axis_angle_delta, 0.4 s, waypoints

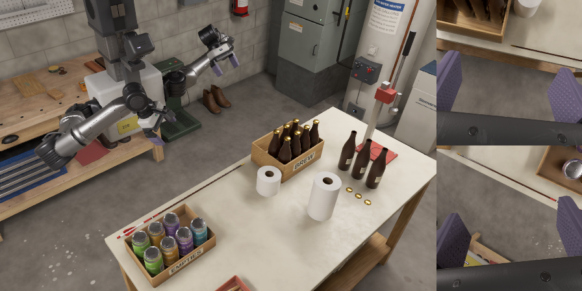R 482 -60 498, 15 43 -89, 55 -78 -29, 94. L 227 410 479, 67 13 -73, 12 -99 -6, 94. Base. Camera 1394 -488 1264, -62 45 -65, 59 81 -1

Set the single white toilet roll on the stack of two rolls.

right position: 0.0 0.0 0.0
left position: 0.0 0.0 0.0
base: 0.0 0.0 -10.1
